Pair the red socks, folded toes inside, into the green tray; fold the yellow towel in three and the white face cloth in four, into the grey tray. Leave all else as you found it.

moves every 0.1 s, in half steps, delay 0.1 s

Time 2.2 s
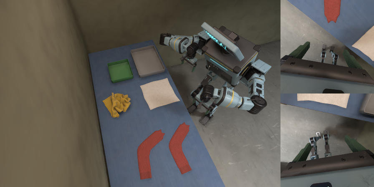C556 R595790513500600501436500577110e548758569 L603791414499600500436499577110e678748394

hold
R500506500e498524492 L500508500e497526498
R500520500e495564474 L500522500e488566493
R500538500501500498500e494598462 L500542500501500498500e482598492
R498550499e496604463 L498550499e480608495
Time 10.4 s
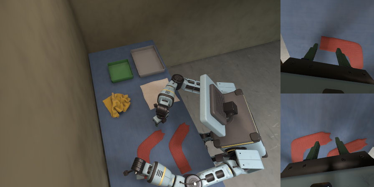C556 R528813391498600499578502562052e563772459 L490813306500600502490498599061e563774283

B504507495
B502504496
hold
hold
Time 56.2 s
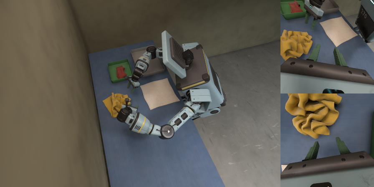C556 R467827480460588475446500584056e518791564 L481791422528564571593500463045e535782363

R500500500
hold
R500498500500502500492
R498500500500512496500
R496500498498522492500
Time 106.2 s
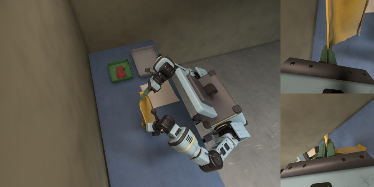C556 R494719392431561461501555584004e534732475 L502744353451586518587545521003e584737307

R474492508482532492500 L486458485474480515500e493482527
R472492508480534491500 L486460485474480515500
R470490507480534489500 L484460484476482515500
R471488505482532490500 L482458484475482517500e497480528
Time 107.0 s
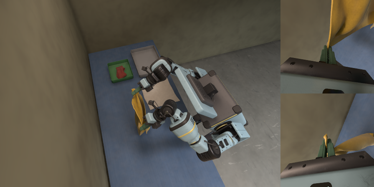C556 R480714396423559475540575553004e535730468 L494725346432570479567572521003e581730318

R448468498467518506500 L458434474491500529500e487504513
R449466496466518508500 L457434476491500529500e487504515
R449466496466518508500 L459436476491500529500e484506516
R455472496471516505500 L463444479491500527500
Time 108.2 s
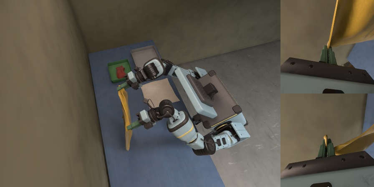C556 R463703394413542473540591513004e536730462 L480703338413542473540591513003e578731323

hold
hold
hold
hold
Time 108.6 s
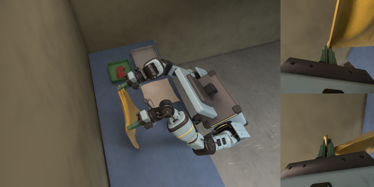C556 R463703394414542473540591513004e536730462 L480703338413542473540591513003e578731323

hold
hold
hold
hold
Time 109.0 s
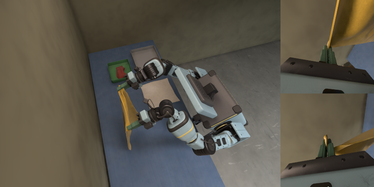C556 R463703394414542473540591513004e536730462 L480703338413542473540591513003e578731323

hold
hold
hold
hold
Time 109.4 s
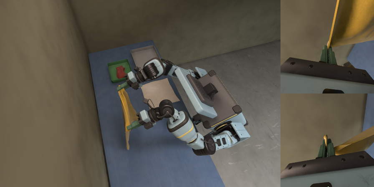C556 R463703395414542473540591513004e536730462 L480703338413542473540591513003e578731323

hold
hold
hold
hold
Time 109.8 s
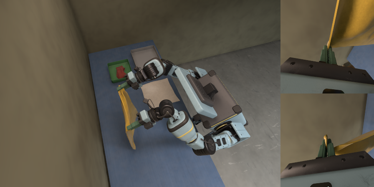C556 R463703394414542473540591513004e536730462 L480703338413542473540591513003e578731323

hold
hold
hold
hold
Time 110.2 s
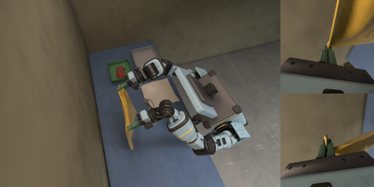C556 R463703394414542473540591513004e536730462 L480703338413542473540591513003e578731323

hold
hold
hold
hold
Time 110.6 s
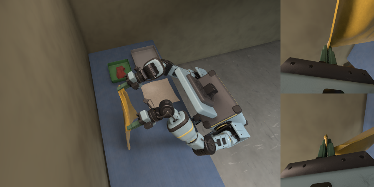C556 R463703394414542473540591513004e536730462 L480703338413542473540591513003e578731323

hold
hold
hold
hold
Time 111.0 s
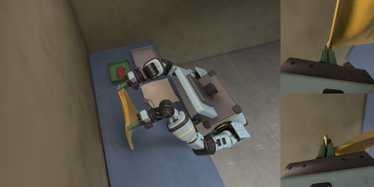C556 R463703394414542473540591513004e536730462 L480703338413542473540591513003e578731323

hold
hold
hold
hold
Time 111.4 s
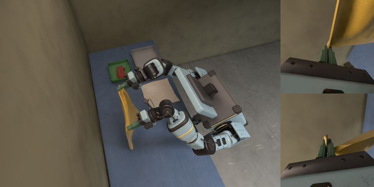C556 R463703394414542473540591513004e536730462 L480703338413542473540591513003e578731323

hold
hold
hold
hold
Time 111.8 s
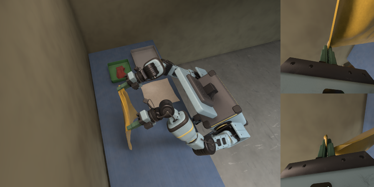C556 R463703394414542473540591513004e536730462 L480703338413542473540591513003e578731323

R490510492 L499496496
R480518485 L499496491
R473524481 L497496491
R474522483 L495496490
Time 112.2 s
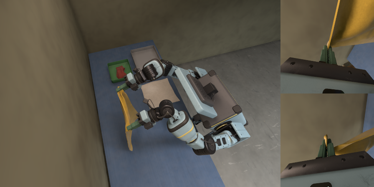C556 R460706392414543473541590513004e535732459 L480703337413542473540591513003e578731323

R476520484 L497494491
R478518484 L499494491
R484512491
hold
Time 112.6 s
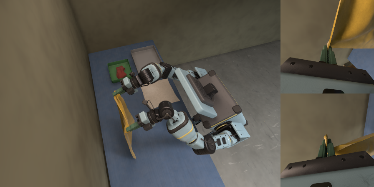C556 R455709389414543473541590513004e535733456 L479702335413542473540591513003e578731324

R499500502
hold
hold
hold
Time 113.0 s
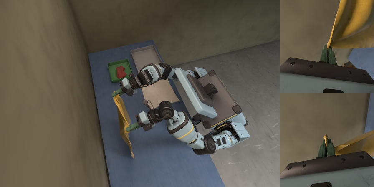C556 R455710389413542473540591513004e534734456 L479702335413542473540591513003e578731324

hold
hold
hold
hold
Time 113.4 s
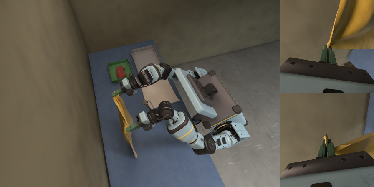C556 R455710389414542473540591513004e534734456 L479702335413542473540591513003e578731324

hold
hold
hold
hold
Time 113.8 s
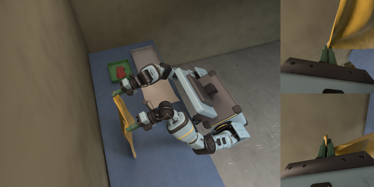C556 R455710389414542473540591513004e534734456 L479702335413542473540591513003e578731324

hold
hold
hold
hold
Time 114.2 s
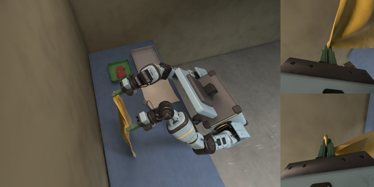C556 R455710389413542473540591513004e534734456 L479702335413542473540591513003e578731324

hold
hold
hold
hold
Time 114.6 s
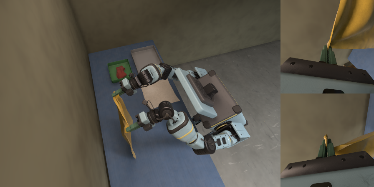C556 R455710389413542473540591513004e534734456 L479702335413542473540591513003e578731324

hold
hold
hold
hold
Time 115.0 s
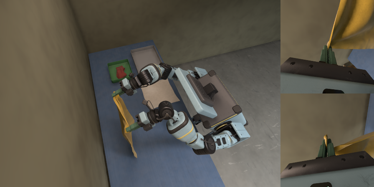C556 R455710389414542473540591513004e534734456 L479702335413542473540591513003e578731324

hold
hold
hold
hold
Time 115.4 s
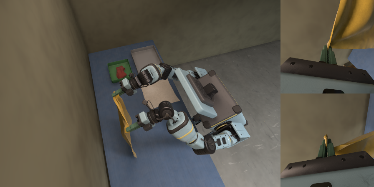C556 R455710389414542473540591513004e534734456 L479702335413542473540591513003e578731324

hold
hold
hold
hold
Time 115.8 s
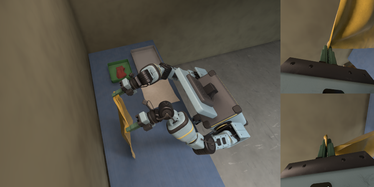C556 R455710389413542473540591513004e534734456 L479702335413542473540591513003e578731324

hold
hold
hold
hold
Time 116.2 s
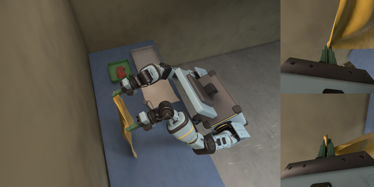C556 R455710389414542473540591513004e534734456 L479702335413542473540591513003e578731324

hold
hold
hold
hold
